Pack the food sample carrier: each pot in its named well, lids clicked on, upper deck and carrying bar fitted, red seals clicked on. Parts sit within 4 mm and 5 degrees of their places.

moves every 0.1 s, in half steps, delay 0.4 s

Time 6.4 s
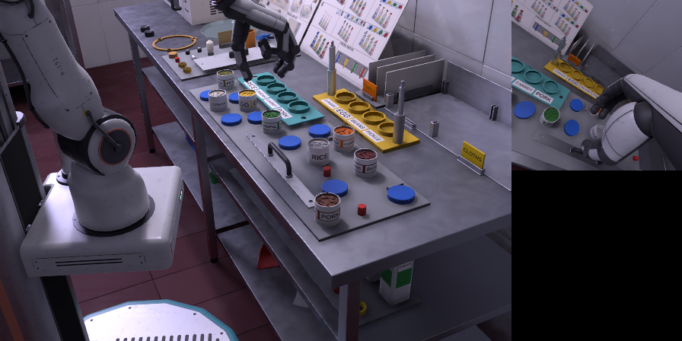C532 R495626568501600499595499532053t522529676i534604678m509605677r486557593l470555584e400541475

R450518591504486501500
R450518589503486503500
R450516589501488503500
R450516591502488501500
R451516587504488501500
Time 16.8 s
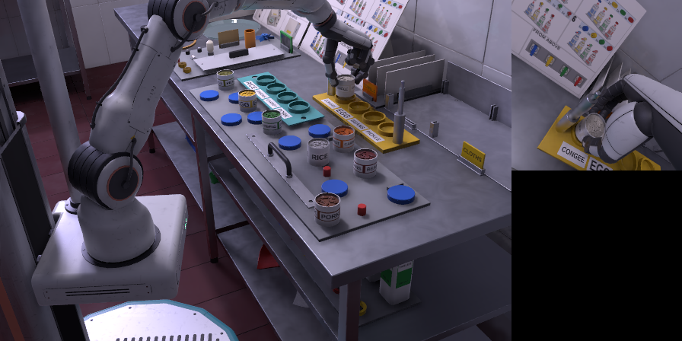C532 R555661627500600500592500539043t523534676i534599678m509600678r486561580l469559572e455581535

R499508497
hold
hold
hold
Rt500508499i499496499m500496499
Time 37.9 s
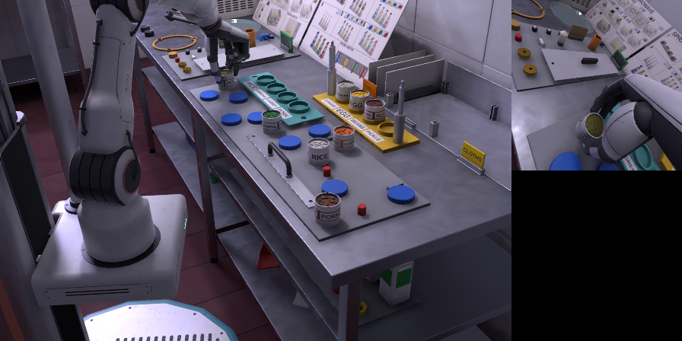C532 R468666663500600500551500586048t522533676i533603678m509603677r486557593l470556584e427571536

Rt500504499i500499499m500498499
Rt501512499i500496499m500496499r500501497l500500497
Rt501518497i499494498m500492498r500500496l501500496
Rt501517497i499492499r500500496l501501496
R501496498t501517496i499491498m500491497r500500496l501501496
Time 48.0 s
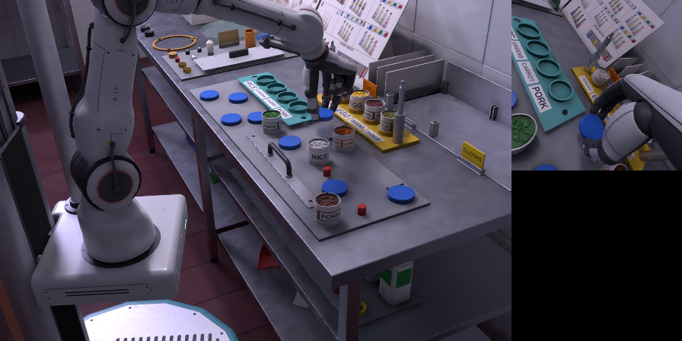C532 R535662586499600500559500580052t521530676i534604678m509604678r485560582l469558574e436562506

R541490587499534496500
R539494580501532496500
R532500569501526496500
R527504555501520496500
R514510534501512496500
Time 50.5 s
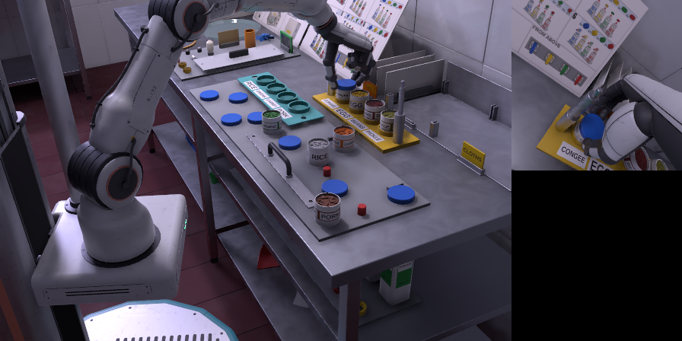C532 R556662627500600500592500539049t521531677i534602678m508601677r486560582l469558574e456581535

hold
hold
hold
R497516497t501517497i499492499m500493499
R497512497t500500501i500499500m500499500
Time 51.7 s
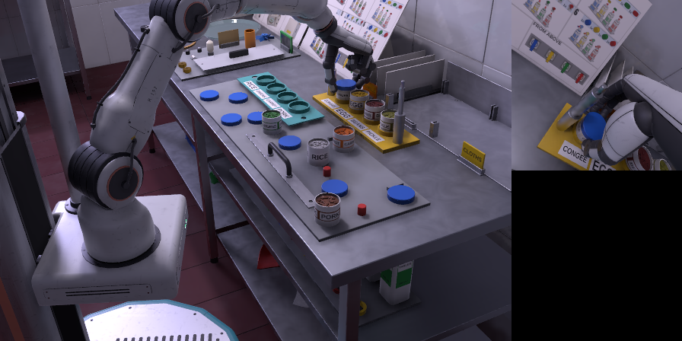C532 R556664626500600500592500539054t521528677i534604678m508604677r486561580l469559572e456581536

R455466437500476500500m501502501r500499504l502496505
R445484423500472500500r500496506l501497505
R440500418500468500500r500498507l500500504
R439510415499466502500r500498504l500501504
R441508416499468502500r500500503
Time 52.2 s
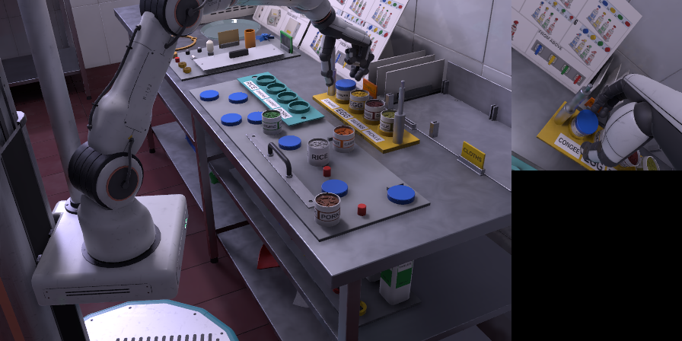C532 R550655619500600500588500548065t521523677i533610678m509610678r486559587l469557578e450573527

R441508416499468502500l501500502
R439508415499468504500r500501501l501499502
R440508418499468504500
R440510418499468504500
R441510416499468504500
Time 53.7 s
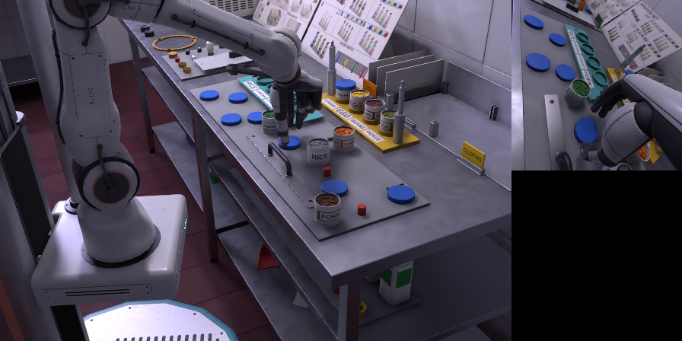C532 R512668566500600501533499594065t521523677i533610678m509610678r486557594l470555585e420559495

R497522497t500503500i500498500m500498500
R499526497i500499500l500500499
R499522497t500507499i500497500m500497499r500500496l500501497
R499514497t500501500i501500500m500499500r499500500l500501500
Ri500499500l500500501
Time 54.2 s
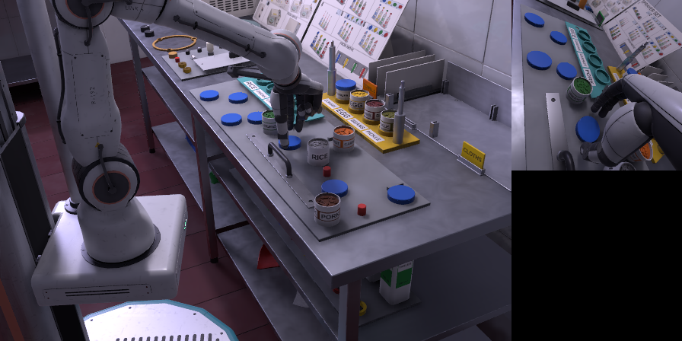C532 R511670565500600500533500594064t521523677i533609678m509609678r486557594l470555585e421559496

R498504499500498500500t500504500i500495500m500496500r500500502
Ri500495500m500495500
Ri500495500m500495500
R499504497t500505500i500495500m500496500
Rm499500500
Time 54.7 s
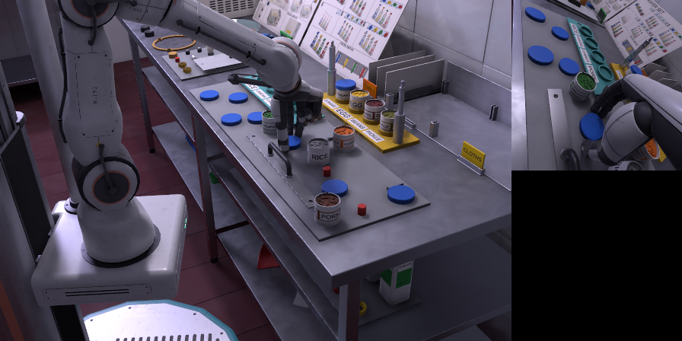C532 R511673565500600500533500594059t521527677i534607678m509607678r486557593l469556584e422559496

Rt500503500i500499500m500499500
Rt500506499i500498499m500498499r500500496l501501496
Rm500497499
R500500500t500508499i499497500m500496499r500500496l501501496
R503490503503502499500r500500496l501501497
R511478510503506499500r500500496l501501497
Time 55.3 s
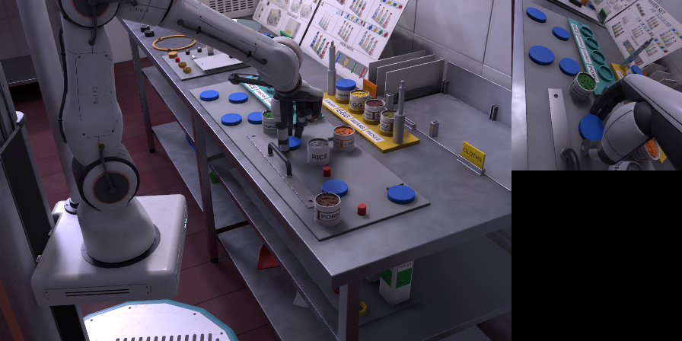C532 R511673565499600500533501594053t522528677i534603678m509602678r486557593l469556584e423559496

R524466523500512500500i500497499r500501496l500501497
R541464536500520500500r500501496l500501497
R558464548500528500500
R566466555501532498500r499501498l500501498
R569470560501534498500
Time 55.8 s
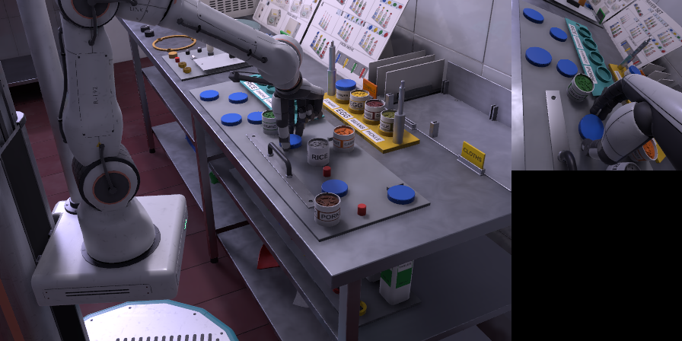C532 R513670567500600500536500593051t522529677i533603678m509602678r486557586l470557578e423559497

R572470563501534498500r499502498l500500499
R572472563501534496500
R571474561501534496500
R572474563501534496500
R572476563501534496500
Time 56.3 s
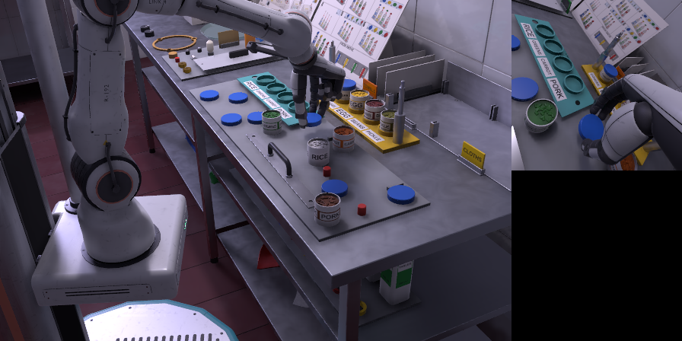C532 R530662581498600499560502580051t522529677i534602678m509602678r486559582l469559575e433561504

R571480561501534496500
R568488557501534496500
R561498551499530496500
R543510537499520496500
R525518521501512496500
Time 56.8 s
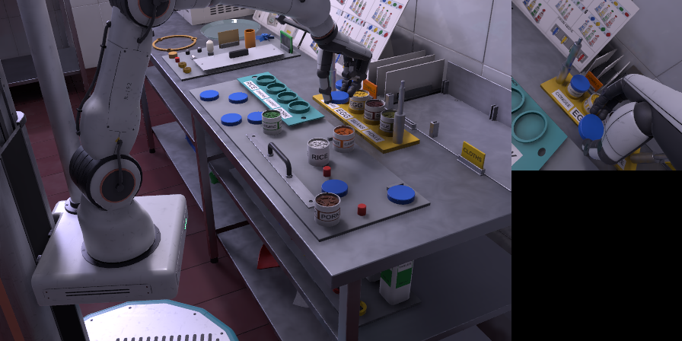C532 R550656599498600500582502557051t522529677i534602678m509602678r485560581l469559574e447568517

R510518507501506496500
hold
hold
R499496497
hold
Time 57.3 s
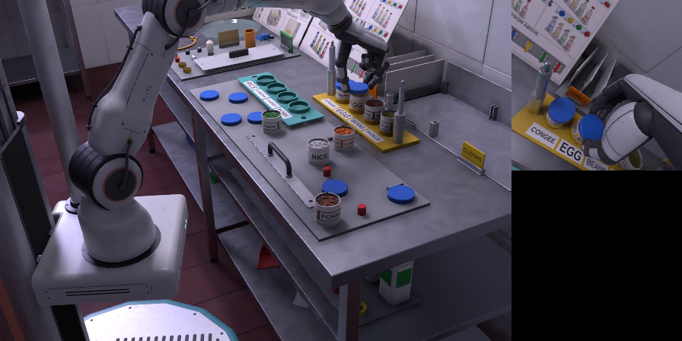C532 R562658609498600500592501539051t522529677i534602678m509602678r485560581l469559574e455576527

R501500498t499508499l501500499
R503504499i500497500r500501499
R503510499r500501498
R501514498t500507499
R499514497t500505499r500501500
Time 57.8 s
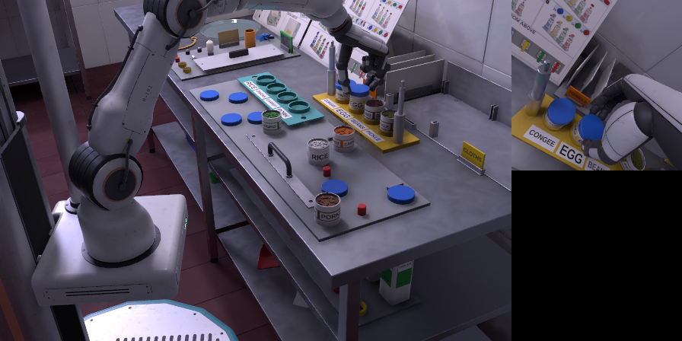C532 R562659609500600500592500539051t522529677i534602678m509602678r485560581l469559574e455576527

R499514497t500504500i499498500m500498500r500500502l500500501
R499514497t501512498i499495499m500494499r500499503l501499503
R499514497t502524495i499490498m500489497
R499512497t503534491i498485496m500485495r499500500l501500500
R497514497r500501498l500501498
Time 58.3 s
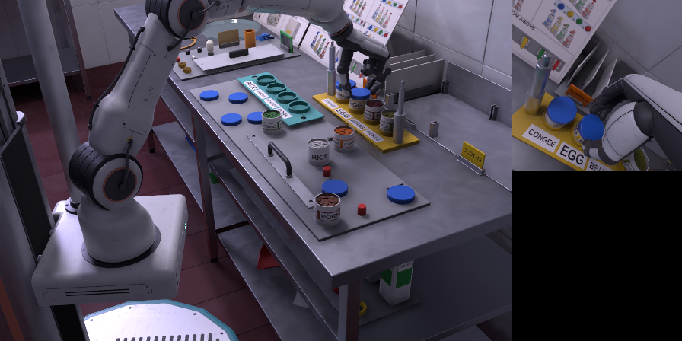C532 R563662609500600500592500539052t521529677i534602678m509601678r486561580l469559573e456576527

R498516499t503534491i498485496m499484495r500501497
R498520499i498485497l500501498
R499522497r500501498
hold
hold
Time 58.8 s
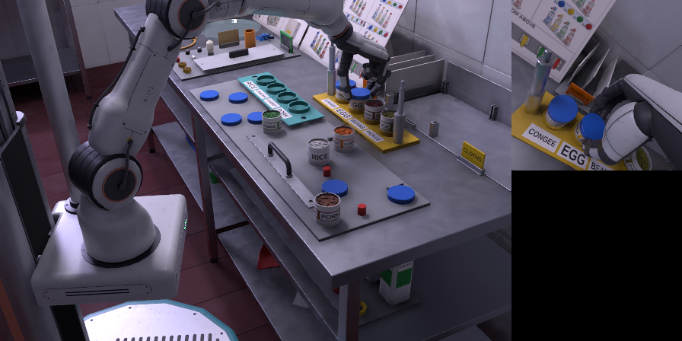C532 R563663609500600500592500539049t521530676i534601677m509600677r486560582l469559574e456577527

R499516497t502518497i499493499m500493499
R499512497t500501500i500500501m500499500r500499500
R499508497t500499500i500501500m500501500
R497504497t500499500i500502500m500502500
R497496497t500499500m500502500
R497488497t500501500i500500499m500499500r500501500
R492470498500498500500t500495500i500505500m500506500r500500502l500499502
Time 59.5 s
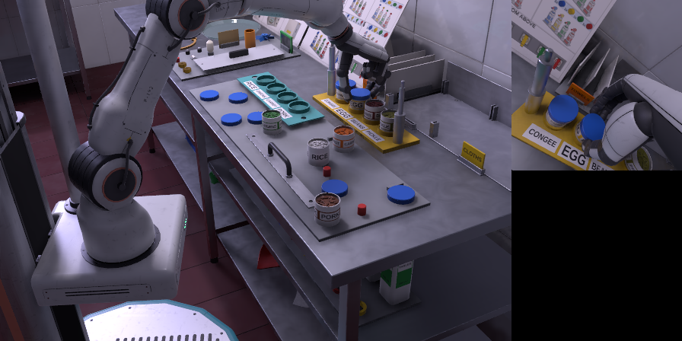C532 R563664610500600500592500539052t521528677i533601678m508600677r486560580l469559572e456577528

R482452496500494500500i500508500m500507500r500499502
R451452495500486500500t501496500r500497508l501497507
R420466493500476500500t501499500i500502500m501503500r500498505l501499504
R402486492500470500500r500499504l501498507
R396500490500468500500r500500503l501499506
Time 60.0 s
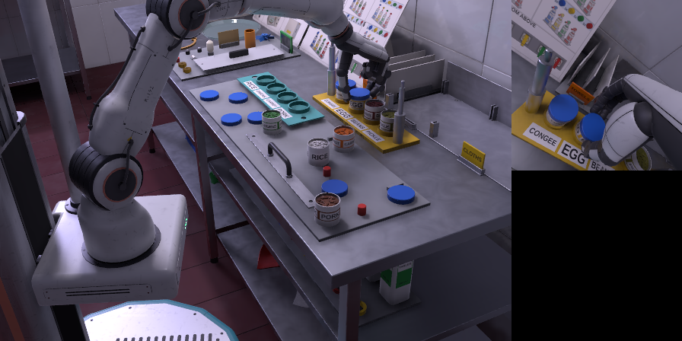C532 R562661609500600500592500540060t520524677i534606678m508606677r486560581l469559574e455575526

R392506489499466502500l501498504
R392506490501466503500r500500503l501500502
R394506491501468503500r499500503
R396508490499468504500
R394508489499468504500r500500503
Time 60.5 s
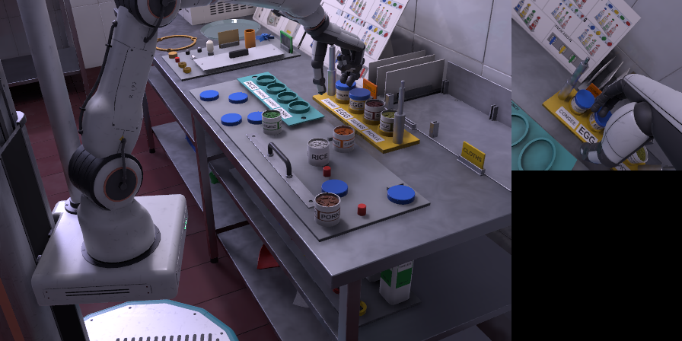C532 R540656608501600500579499561066t521522677i534610678m509610677r486558589l470555583e439565515

R392508490501466504500
R394506491501466504500
R396506492499468504500
R396508492499468504500
R394510491499466504500
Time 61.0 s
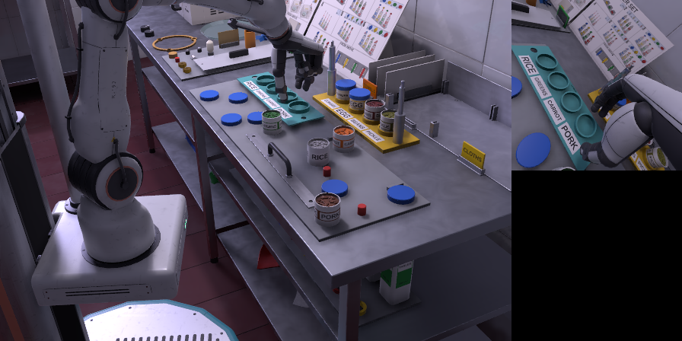C532 R511658606502600500557499582066t521522677i534610678m509610677r486557593l470556584e425560504

R404520490501470504500
R416530492501474504500
R445538495499482504500
R476534496
R492522498
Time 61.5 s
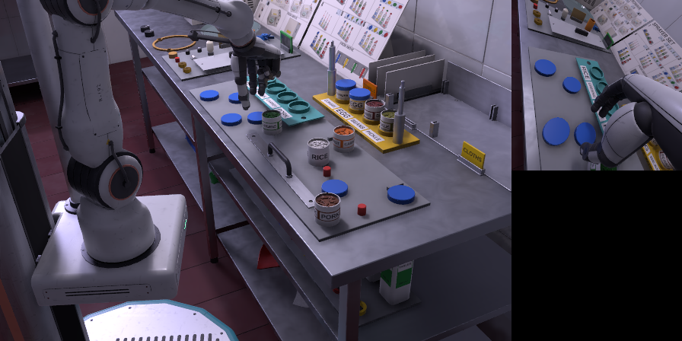C532 R483660604502600500529500596066t521522677i534610678m509610677r486557594l470556584e416558495

R499506497501500503500
hold
hold
hold
hold
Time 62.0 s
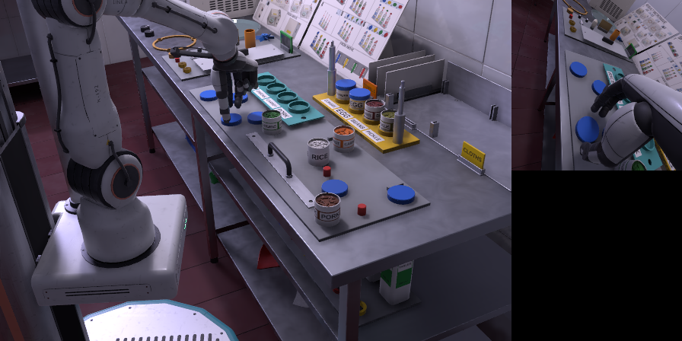C532 R473668603500600500519500598066t521522677i534610678m509610677r486557594l470556584e416558495

R500500500
hold
hold
hold
R501510498
R501522498t500503500i500498500m500498500
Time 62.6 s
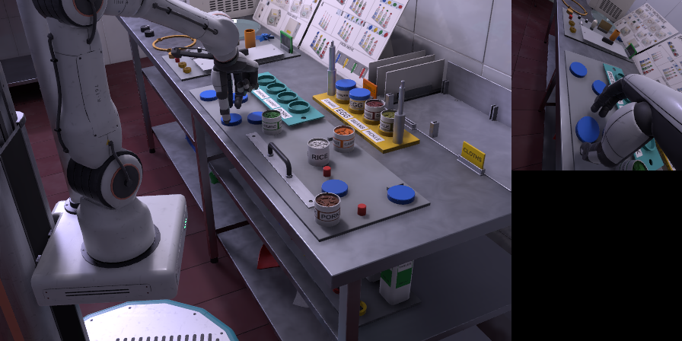C532 R473668603500600500519500598066t521522677i534610678m509610677r486557594l470556584e416558495

R501526498i500499500m500499500r500500499
R499522497t500507499i500498500m500498500r500500496l500500497
R501512498t500501500i500500501m500501501r500499500l500500501
Rt500503500i500498500m500498500r499500500l501500500
Rt500506500i500497500m500497500r500501497l500501497
Rr500500496l501500496
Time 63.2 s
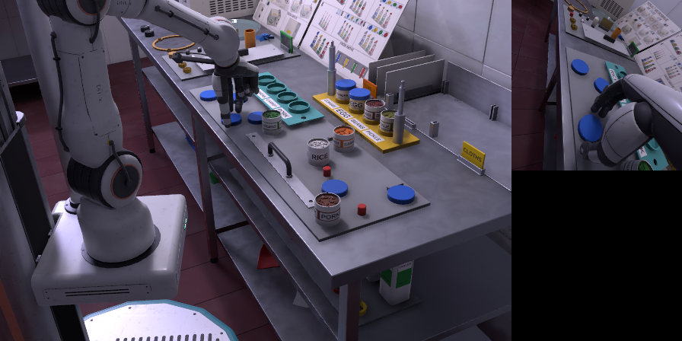C532 R473673603500600500519501598062t522525677i534609678m509609677r486557593l470556584e418558497

R499500497i500497500m500498500r500500496l501501496
R499490497t500507499i500496500m500498500r500500496l501501497
R503472497t500506499i500496500m500498500r500501496l500501497
R511448497503502499500i500496500m500497500r500501496l500501497
R529436495500508500500r499501497l500501497
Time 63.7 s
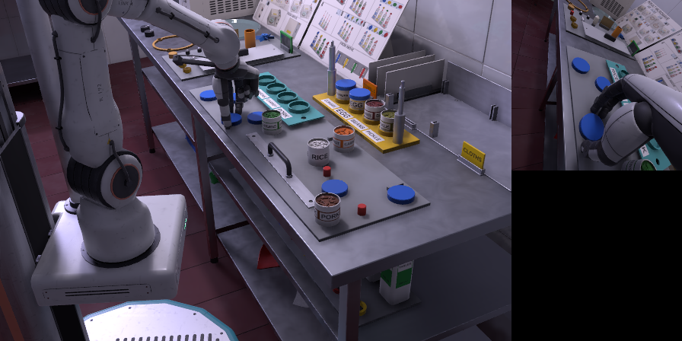C532 R473673603500600499519501598058t522527677i534607678m509606677r486557589l470556580e418558497

R552432494500516500500t500505499m500497499r499501497l500501497
R576442491500522500500m500497499r499502498
R590458489500526500500i499496499
R599476488498528499500
R600486488498530499500
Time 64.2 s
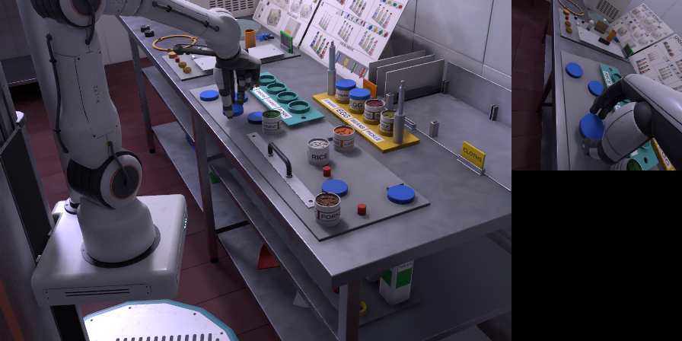C532 R478662602500600500523500597051t522531676i534604678m509604678r486558583l469558575e415558494

R601492486499530497500
R603494487499530497500
R603496487501530498500
R600496488501530496500
R601496486499530496500
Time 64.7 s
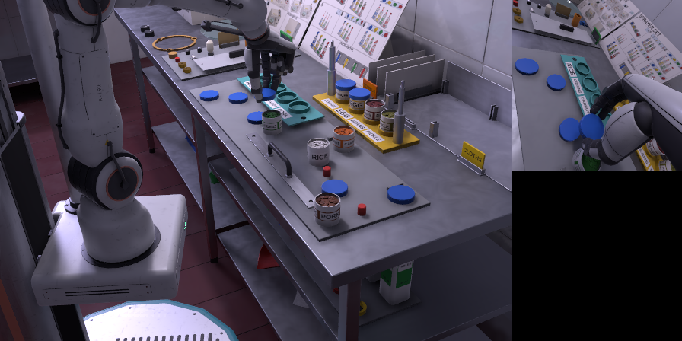C532 R503654600499600500547500588051t521531676i534603678m509604677r485560582l469558574e422559500

R600494488499530497500
R602496489499530497500
R600496488499530496500
R601498486499530496500
R601500486499530496500
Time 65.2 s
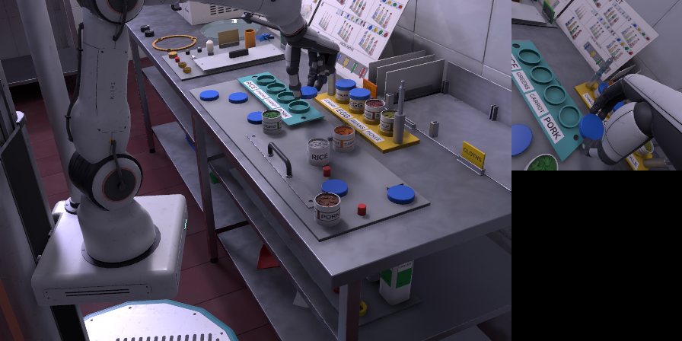C532 R531653596499600500570501571051t521531676i533603678m509604677r485560582l469558574e434562508

R596508489499528496500
R580518492501524496500
R559524494501518496500
R533526496499510496500
R513520498
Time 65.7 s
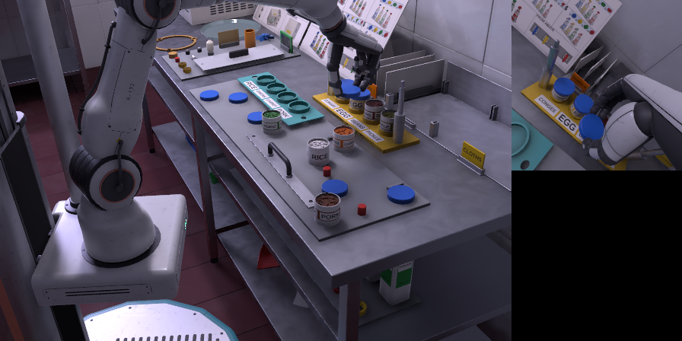C532 R556652593499600500586501552051t521531676i533603678m509604677r485560582l469558574e447567515

hold
R498500499501500498500
hold
hold
hold
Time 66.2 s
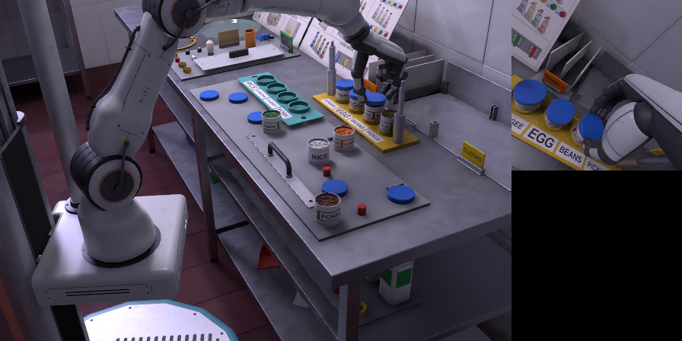C532 R570659592500600500592500539051t521531676i533603678m509604677r485560582l469558574e456573519

hold
R497496497
hold
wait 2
R500504500t501507499m500497499r500501499
R500510500r500501498l500501499
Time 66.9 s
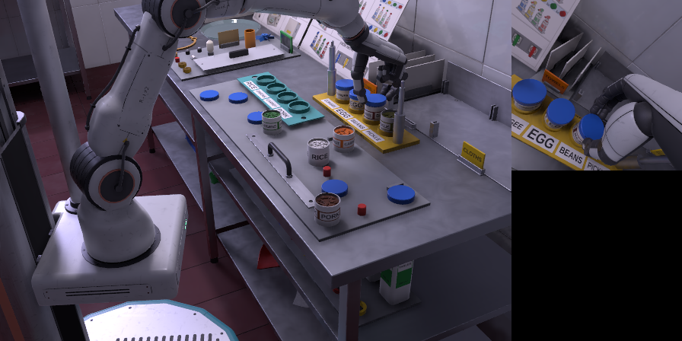C532 R570659592500600500592500539051t521531676i533603678m509604677r485560582l469558574e455573519

R498514499r500501498
R499512497
R499516497t501508499r500501499l501500499
R499512497t501511498i500495499m500496499l501500500
R498514499t502521496i499490498m499491498r500500501l501499501
R498516499t503532492i498485497m499486496
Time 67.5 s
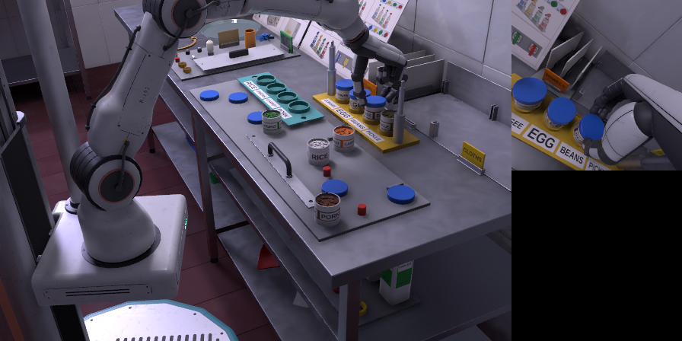C532 R570661592500600500592500539051t522531676i533603678m509603677r486561580l469559573e456573520

R496518499t503533492r499500500
R499520497t504533492l500500499
R499524497r500501498l500501499
R499528497t503532492i499486497
hold
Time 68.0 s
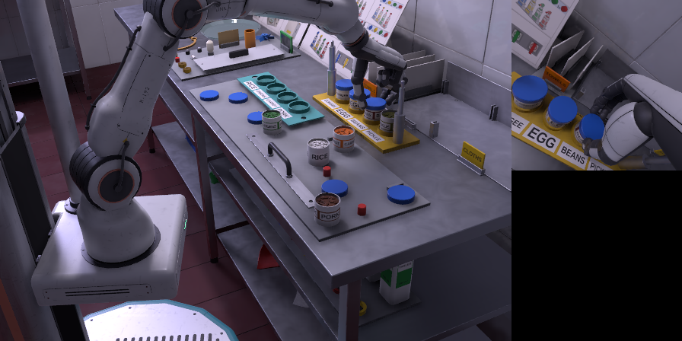C532 R570662592501600500592499539049t521531676i533602677m508602677r486561581l469559573e456574520

hold
hold
hold
R497518497t502525494i498490498m500490498
R497514497t501509499i499496500m500497500
